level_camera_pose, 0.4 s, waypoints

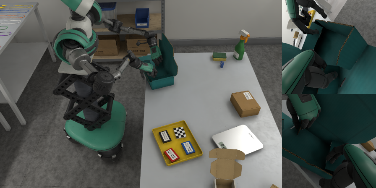R -11 1099 1299, 8 100 1, 97 -8 23, 49, tips 15 13 125, 23 77 125, 6 77 125, -9 40 65, -21 39 59. L 59 1132 1465, 34 94 0, 2 -1 100, 0, tips 27 -41 123, 17 -48 123, 6 -45 62, -10 -43 56, -22 -42 50. Base. Camera 1917, -4 70 72, 100 6 0
R497775575508600501597492523049t500500500i500500500m500500500r500500500l500500500 L515783616534594500502499600000t500500500i500500500m500500500r500500500l500500500 B500500500

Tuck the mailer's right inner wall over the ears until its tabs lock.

R497775575508600501597492523084t500485499i500520500m500520500r499501501 Lt494464479i507531479r500501500
